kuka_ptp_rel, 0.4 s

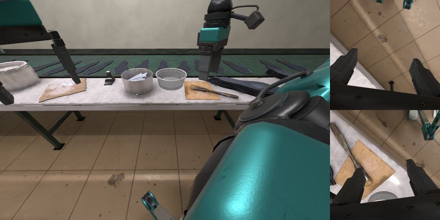R joints 30 124 -16 117 125 -97 9, 254 -428 126, -9 -1 -100, -9 100 0, 74. L joints 123 5 -92 77 -58 98 -107, 408 -37 170, 0 0 -100, 0 100 0, 94. Torso joints 13. Camera 99 -60 276, 53 -54 -65, -71 -70 0

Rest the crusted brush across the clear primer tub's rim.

R: PTP_REL {A1 -10.86, A2 -1.52, A3 -4.14, A4 -9.50, A5 -8.91, A6 -2.00, A7 -20.78}
R: GRIP(44.3)
L: PTP_REL {A1 0.09, A2 0.03, A3 0.06, A4 0.05, A5 0.05, A6 0.04, A7 0.05}
